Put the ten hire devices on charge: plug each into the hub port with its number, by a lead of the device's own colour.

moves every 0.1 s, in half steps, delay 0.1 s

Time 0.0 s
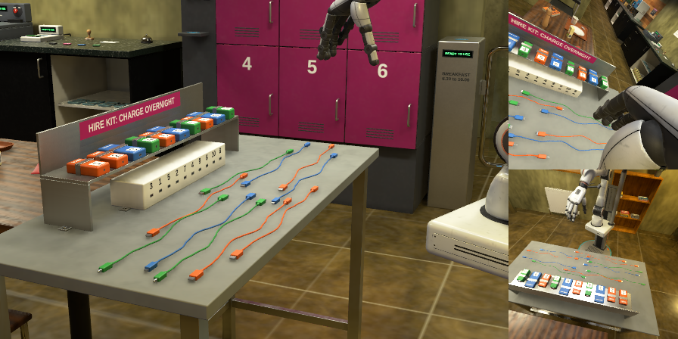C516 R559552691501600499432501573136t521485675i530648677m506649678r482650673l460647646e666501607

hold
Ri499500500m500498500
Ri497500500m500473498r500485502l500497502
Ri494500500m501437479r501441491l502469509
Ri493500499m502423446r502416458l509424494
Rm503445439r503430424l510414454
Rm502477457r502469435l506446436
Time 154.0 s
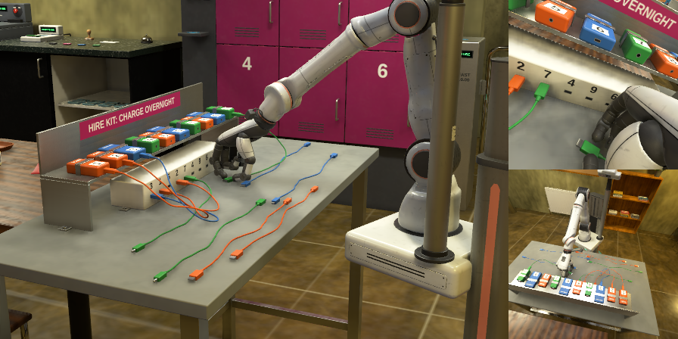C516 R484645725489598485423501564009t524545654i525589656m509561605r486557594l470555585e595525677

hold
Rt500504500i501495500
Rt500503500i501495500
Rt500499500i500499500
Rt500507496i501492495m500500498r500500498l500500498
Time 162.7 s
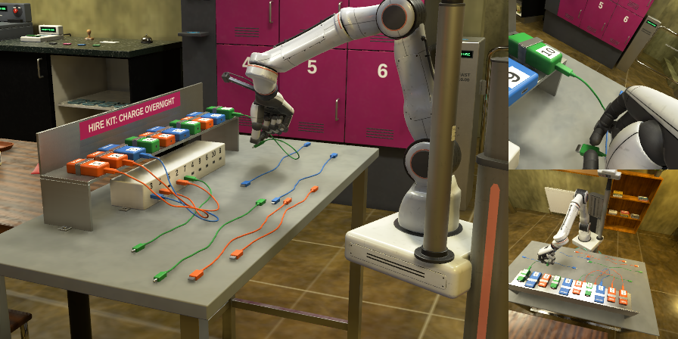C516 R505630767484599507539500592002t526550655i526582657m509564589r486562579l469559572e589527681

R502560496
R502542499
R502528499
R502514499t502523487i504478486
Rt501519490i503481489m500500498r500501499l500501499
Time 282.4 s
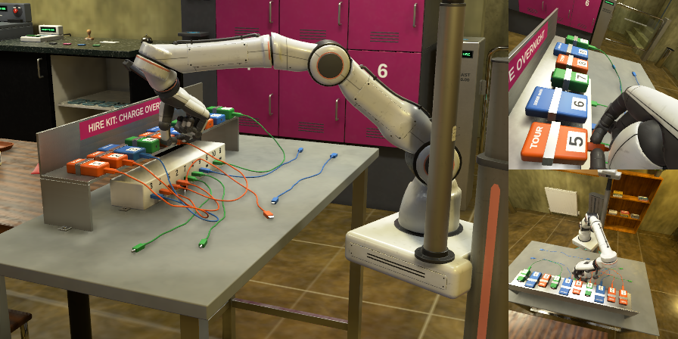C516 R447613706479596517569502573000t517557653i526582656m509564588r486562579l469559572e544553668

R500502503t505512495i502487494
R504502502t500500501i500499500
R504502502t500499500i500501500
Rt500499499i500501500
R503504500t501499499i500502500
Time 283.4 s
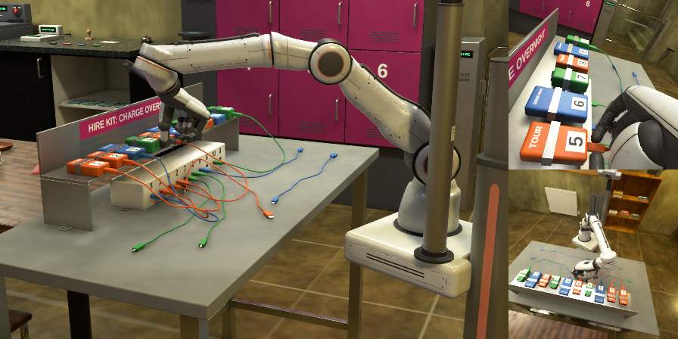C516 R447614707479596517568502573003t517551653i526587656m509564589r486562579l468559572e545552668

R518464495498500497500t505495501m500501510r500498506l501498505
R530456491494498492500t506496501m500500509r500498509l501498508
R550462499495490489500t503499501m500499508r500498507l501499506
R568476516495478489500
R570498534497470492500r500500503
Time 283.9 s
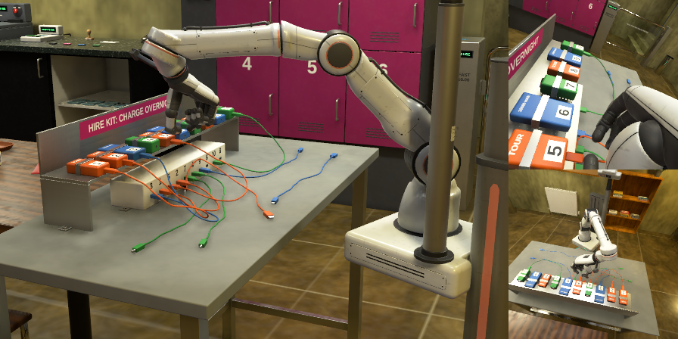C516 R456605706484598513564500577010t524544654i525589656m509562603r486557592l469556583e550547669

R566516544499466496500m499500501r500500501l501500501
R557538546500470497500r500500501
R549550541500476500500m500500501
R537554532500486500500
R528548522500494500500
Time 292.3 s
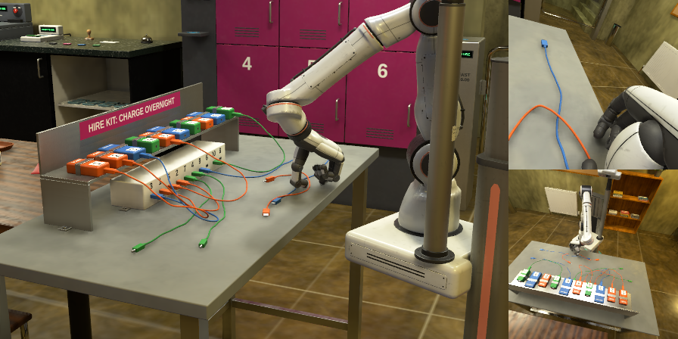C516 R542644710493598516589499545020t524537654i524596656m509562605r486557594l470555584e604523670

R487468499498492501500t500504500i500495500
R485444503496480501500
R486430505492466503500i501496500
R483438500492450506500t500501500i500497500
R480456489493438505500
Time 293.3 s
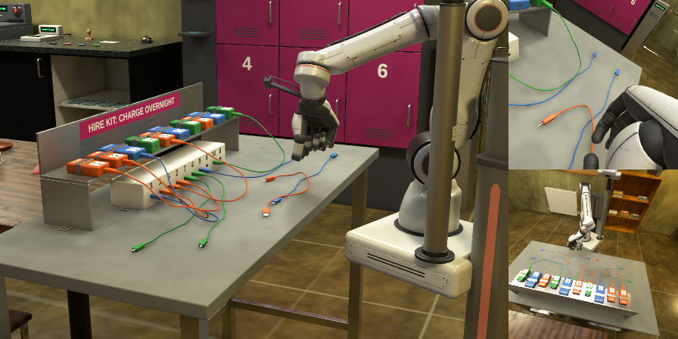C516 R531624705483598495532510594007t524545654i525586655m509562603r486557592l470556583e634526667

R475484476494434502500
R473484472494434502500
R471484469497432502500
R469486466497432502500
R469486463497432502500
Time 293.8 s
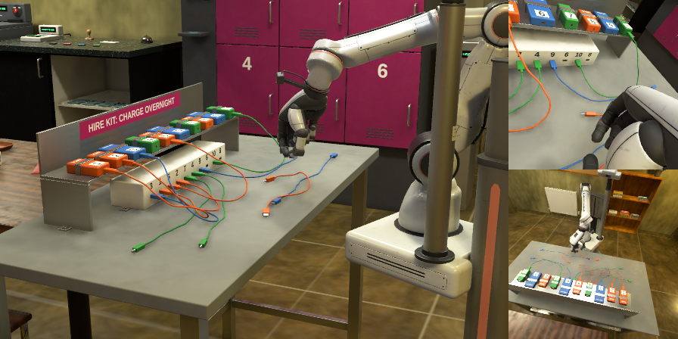C516 R524620696493598481463516592010t524544655i525589657m509562606r486557594l470556585e644530663

R468486459500432503500
R466486455501434504500
R465488451499436506500
R464488449499436506500
R466490448499436506500
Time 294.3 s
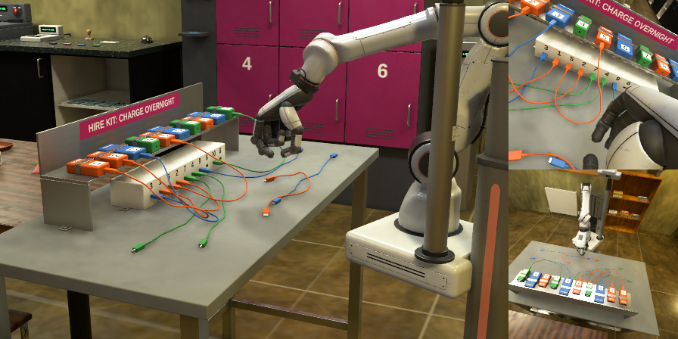C516 R515617684506598481416515552010t524544655i525589657m509562606r486557594l470556585e642529662

R466494448499438508500
R467502447497440510500
R471512449497442510500
R477526453494448509500
R483542456493452510500
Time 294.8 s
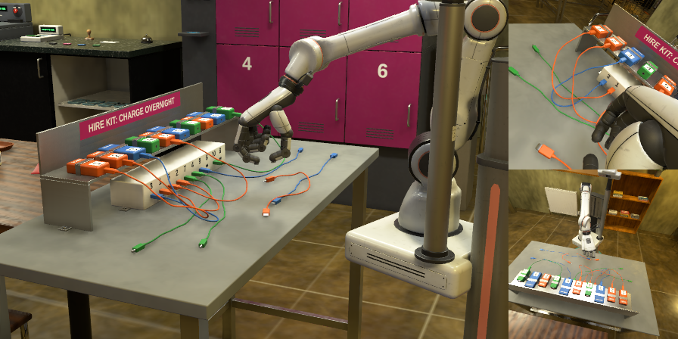C516 R507617670509599487400509497010t524544655i525589657m509562606r486557594l470556585e633526664

R492560464490460510500
R499570474490470510500
R504564485491484509500
R507546493493494505500
R506524498
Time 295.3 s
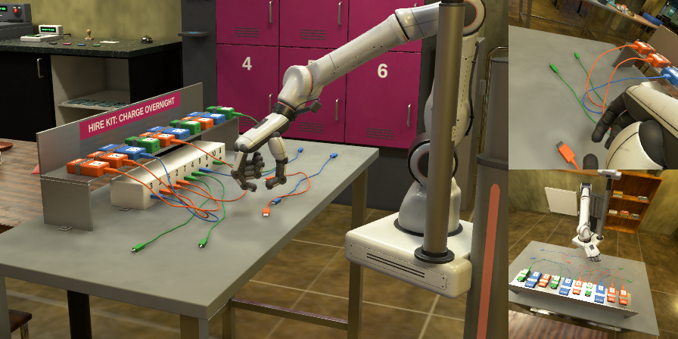C516 R505633662506599484405501468010t524544655i525589657m509562606r486557594l470556585e622524666

hold
hold
hold
R500500503
R497500507 B498500500
R495498511 B495501500
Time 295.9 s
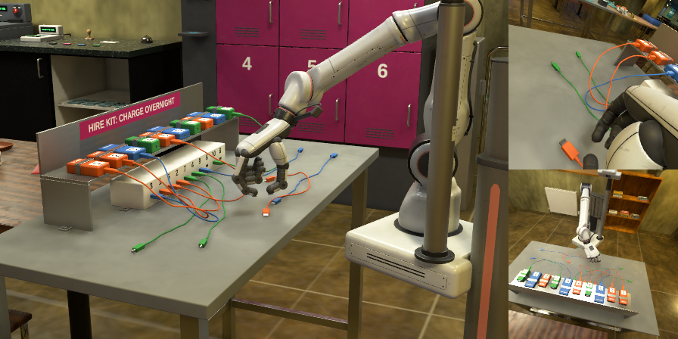C516 R506635662506598483405500468010t524544655i525589657m509562606r486557594l470556585e620524666

R494498512 B492502500
R492500516 B490502500
R489500520 B488502500
R487498524 B486502500
R486498525 B485503500
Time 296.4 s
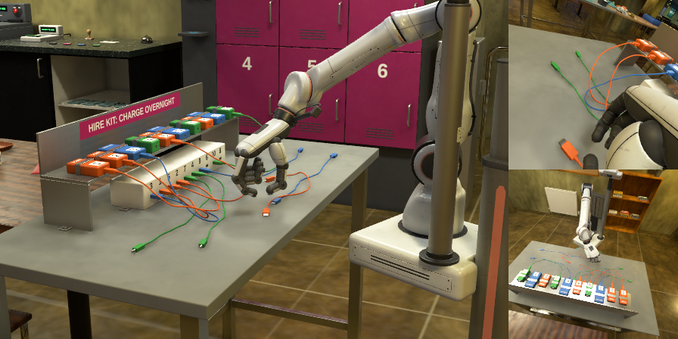C516 R505635662506598483405500468010t524544655i525589657m509562606r486557594l470556585e619523663

R486498525 B485503500
R484498526 B486503500
R487500524 B487502500
R489498522 B488502500
R489500520 B489502500
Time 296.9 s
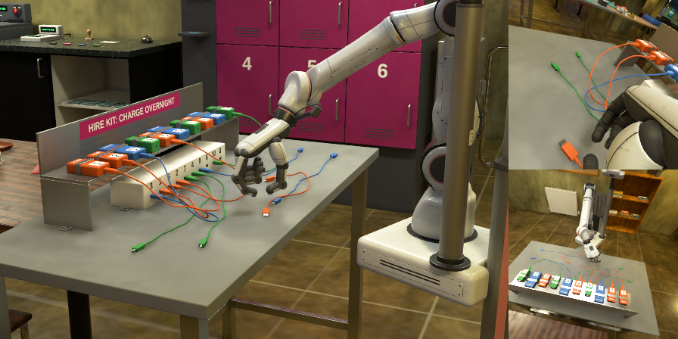C516 R505635662506598483405500468010t524544655i525589657m509562606r486557594l470556585e617523659

R492498516 B490502500
R494500512 B493501500
R497500507 B496501500
hold
R501498502
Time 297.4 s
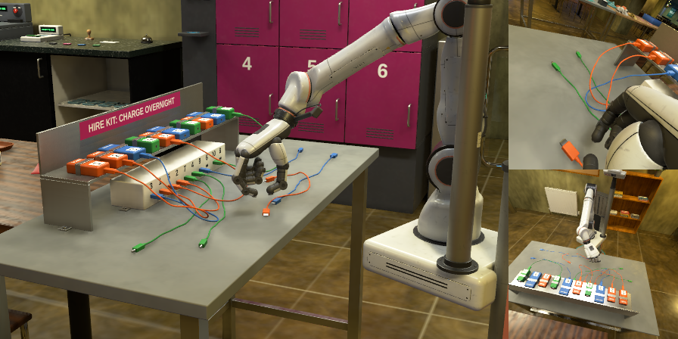C516 R506635662506598483405500468010t524544655i525589657m509562606r486557594l470556585e616523656

hold
hold
hold
R504498502500508500500
R508498504500516500500
R511498505500528500500
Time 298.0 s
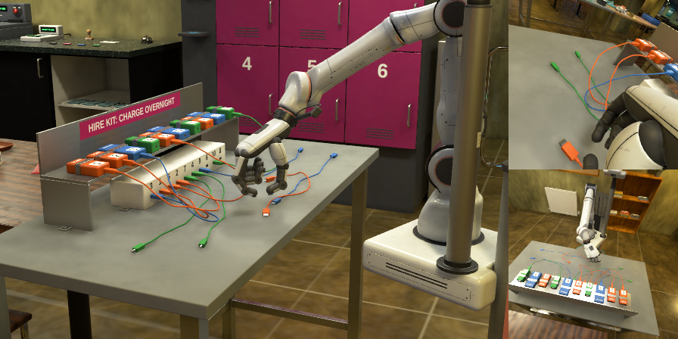C516 R505635662506598482404500470010t524544655i525589657m509562606r486557594l470556585e617523656

R513498505500536500500
R515498507501536502500
R513498505501532502500
R510498503500524500500
R507498503500516500500
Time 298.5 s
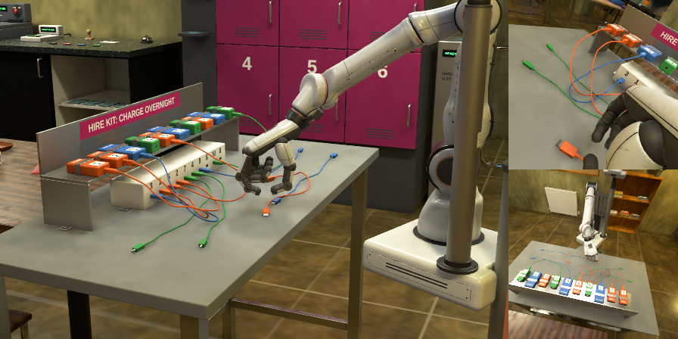C516 R508635663501598481400500497010t524544655i525589657m509562606r486557594l470556585e627524652

hold
hold
hold
R500502493
R500506483
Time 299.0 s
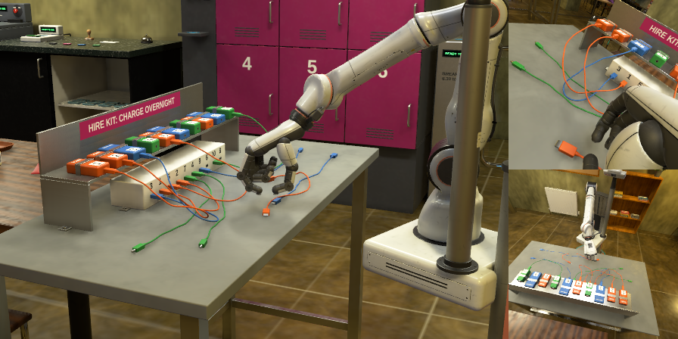C516 R509635664499598481400500507010t524544655i525589657m509562606r486557594l470556585e630524651

R500514473500496500500
R500518468
R500526476500498500500
R501532484501498502500
R501530494
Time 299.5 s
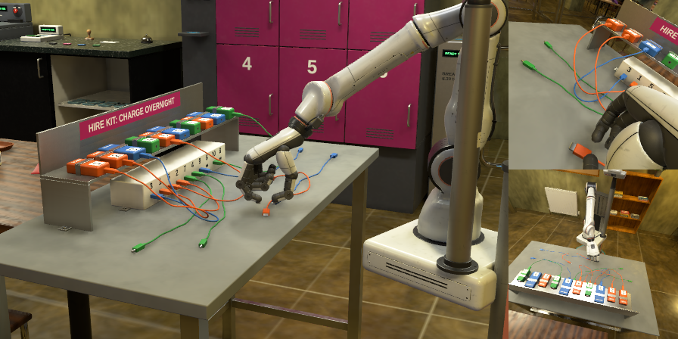C516 R508638658500598482400501505010t524544655i525589657m509562606r486557594l470556585e628524652

R502522499
R503510500
R503502500
hold
hold
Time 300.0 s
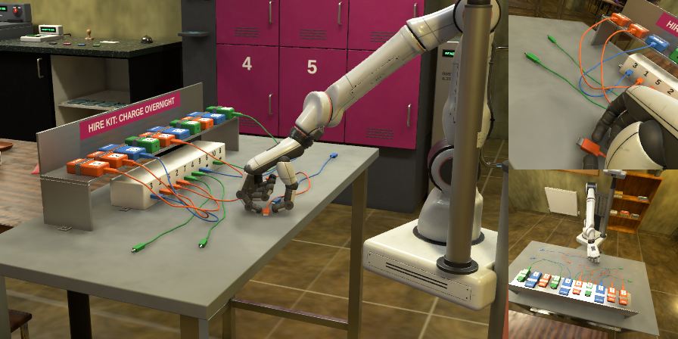C516 R509644656499598482400500504010t524544655i525589657m509562606r486557594l470556585e625523653

Rt500506500i500494500
R500500500
Ri501494500
Rt500498500i500499499
Rt501507496i502491495m500500498r500500498l500500498
Rt502517491i503482489m500499495r500500496l501500496
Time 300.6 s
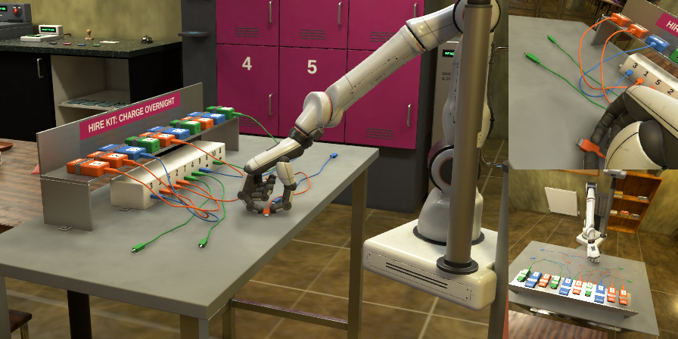C516 R508645656499598482400500504003t524549655i525584658m509562606r486557594l470556585e625523653

Rt503525487i505477486r500500496
Rm500500495r500500496l501501496
Rt503525487i505476486m500500495r500500496l501501496
Rr500500496
Rm500500496r500501496l500501497
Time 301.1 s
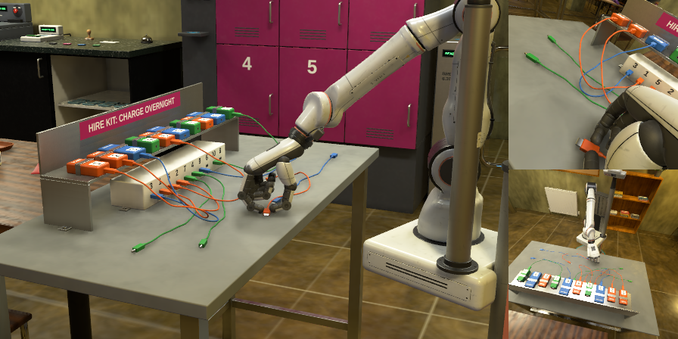C516 R508645656499598482400500504001t525550654i526582656m509561598r486557588l470556579e625523653

Rm500500496r500501496l500501497
hold
Rt503525486m500500496r499501497l500501497
R501492502
R501482502m500501497r499502498l500501498
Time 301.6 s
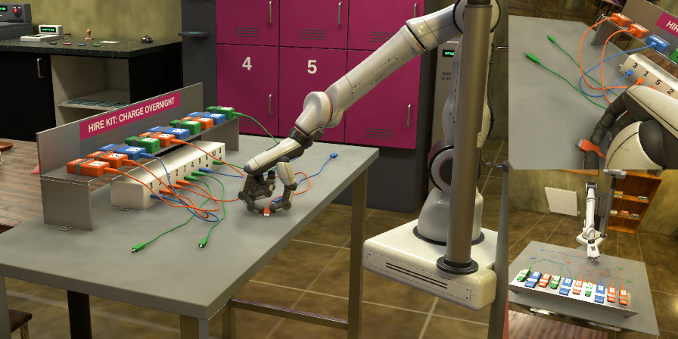C516 R508645656499598482400500504001t525549654i526582657m509561593r486558582l470558574e625523653

R500464503
R499444506500502500500m500502499r500502498l500501499
R496424515502506499500
R492410527503512498500
R490410549503524498500
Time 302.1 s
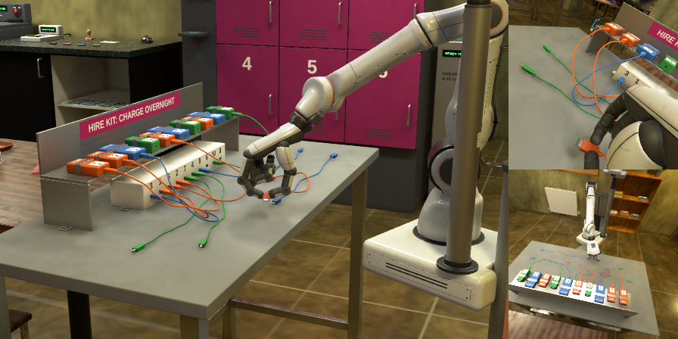C516 R508633658499598483400500506002t525549654i526582657m509563590r486560580l469560572e632524652

R487420578500538497500
R484438602497548495500
R485454614495554493500
R484464616497556495500
R485470618498558497500
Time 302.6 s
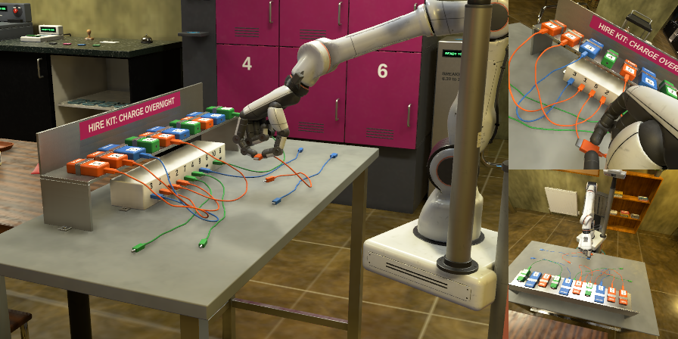C516 R504614679496598482409504542002t525549654i526582657m509564590r486560579l469560572e634524650

R484478619498560497500
R482484620498562497500
R479492620499564498500
R477500617502566499500
R475512613504566499500
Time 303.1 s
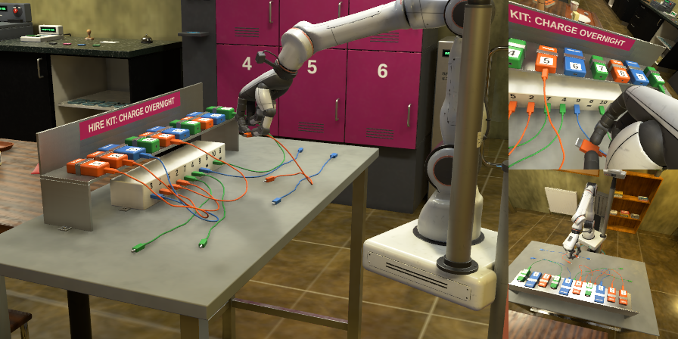C516 R498608711488597481446509584002t525549654i526582657m509564590r486560579l469560572e620523654

R472524610506566498500
R470536607506568498500
R470548600508566497500
R473562590509564496500
R479576574509558496500
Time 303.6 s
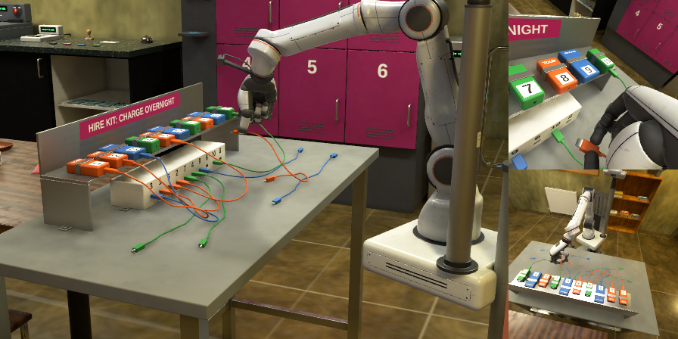C516 R490615741481598494505507600002t525549654i526582657m509564590r486560579l469560572e596527666

R487582551510544497500
R493580525508526497500
R493562507506512498500
R487538506504506499500
R489518505
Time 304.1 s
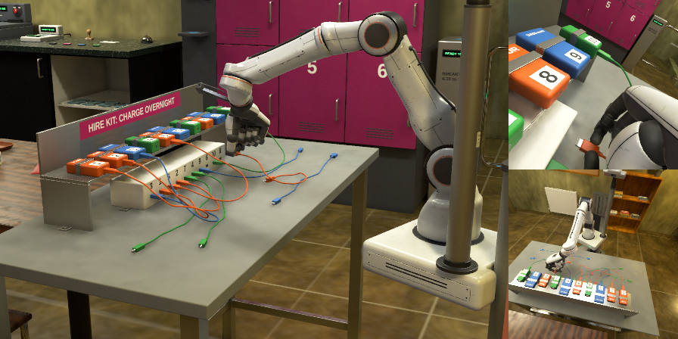C516 R486635753484599506538501592002t525549654i526582657m509564590r486560579l469560572e577537675

hold
R500500500
hold
hold
hold
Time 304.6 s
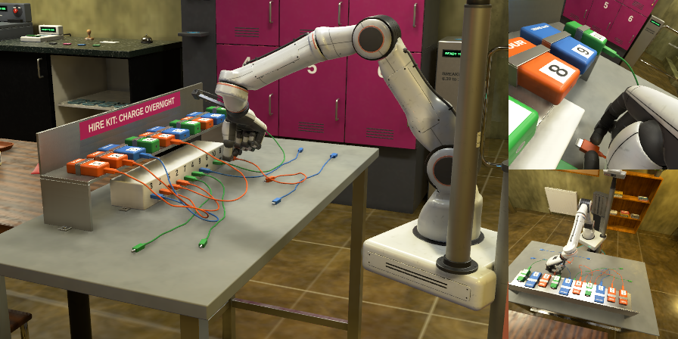C516 R484637754484598507539499592002t525549654i526582657m509564590r486560579l469560572e574539676

R498500504495502496500
R491502509493504493500
R491502509
R493500505
R495496503
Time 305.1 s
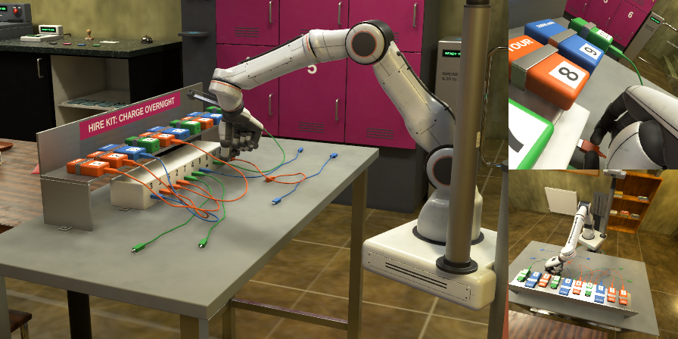C516 R483638755488599504541501591002t524550654i526582657m509564590r486560579l469560572e571542678

R495498503501500502500
R497502502503500508500
R496504501505500511500
R497502500503500508500
R497500500
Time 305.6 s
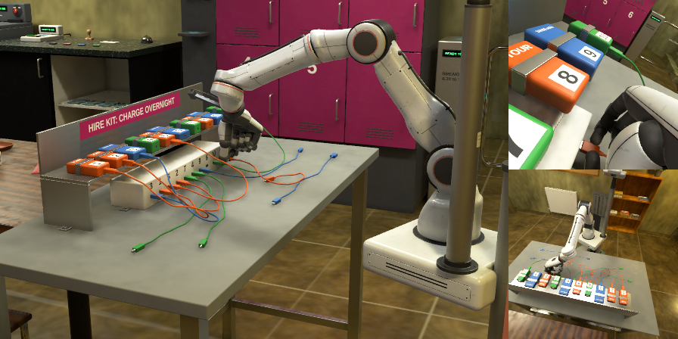C516 R481638756483598506541501591002t523550654i526582657m509564590r486560579l469560572e571541678

Rt506525487m500501499r499501500
hold
hold
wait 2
R497500500508502497500
R496500498512504496500
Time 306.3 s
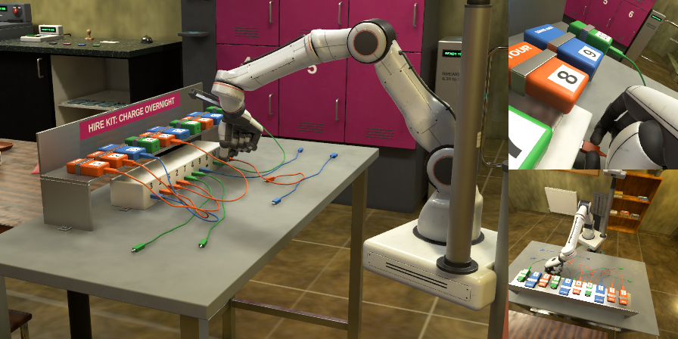C516 R481638756482598506541502591002t523550654i526582657m509565589r485561580l469560572e572541678

R496500498510502497500
R497502500503500500500
R498504501489500505500
R500502503480500509500
R497500502486500508500
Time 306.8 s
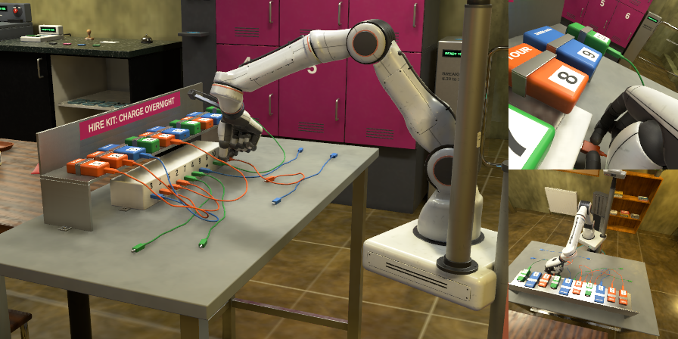C516 R481638756481598506542502590002t523550654i526582657m509565589r485561580l469560572e571541677

R496498501497500502500
R497498500506500498500
R496498498509500496500
R496498498508500497500t507525486
hold
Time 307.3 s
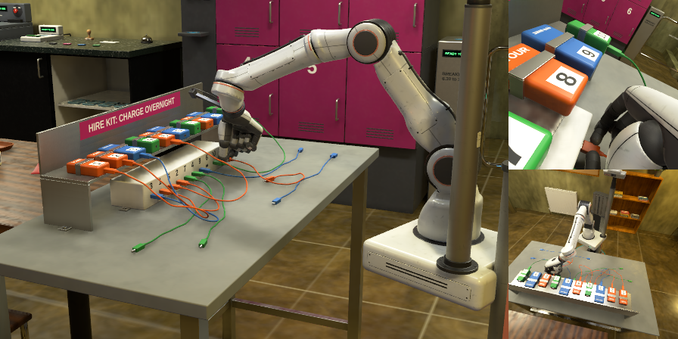C516 R481638756481598506543502590002t523550654i526582657m509565589r485561580l469560572e572541678

hold
R498498501t506519491i504481489
R500498500t502507497i501493497
Rt499499500i498500500
Rt499498500i494502500
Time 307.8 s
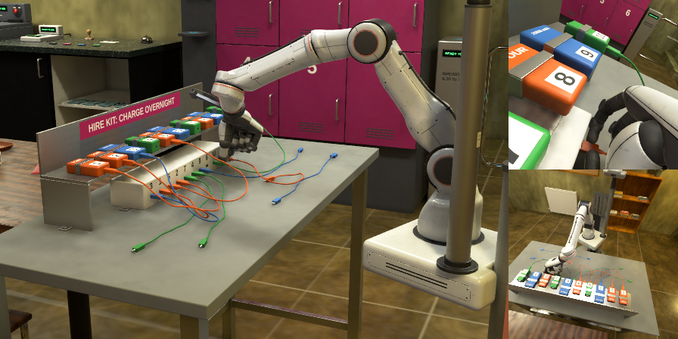C516 R481638756481598507543502590001t523551654i530582658m509565589r485561580l469560572e572541677

Rt500497500i499502500
R505498497499500498500t500496500i499503499
R515498494493498500500t500494501i498504500
R525500490490494502500t500494501
R526502489490494502500
